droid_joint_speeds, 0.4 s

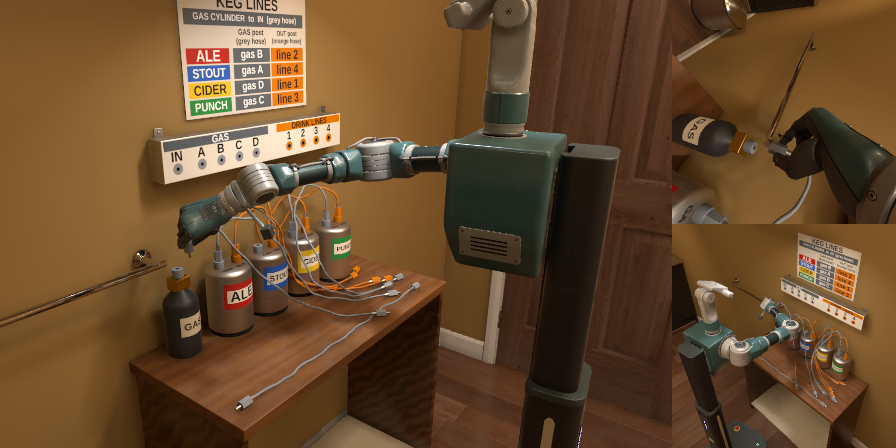R joints 81 12 -89 79 37 -48 -6, 694 131 295, 71 -22 -67, 27 96 -3, 4, tips 16 34 124, 15 61 125, 6 45 62, -10 43 56, -22 42 51. Torso joints 786. Base. Camera -152 961 727, 46 -83 -32, -87 -49 1

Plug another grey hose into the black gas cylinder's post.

[-0.01, 0.02, -0.13, -0.29, 0.20, 0.56, -0.37, 1.00, -0.004, -0.024, 0.014, -0.004, 0.023, 0.012, 0.000, 0.000, 0.000, -0.002, 0.002, -0.003, 0.000, 0.000, 0.000, 0.004, 0.000, 0.000, 0.000]
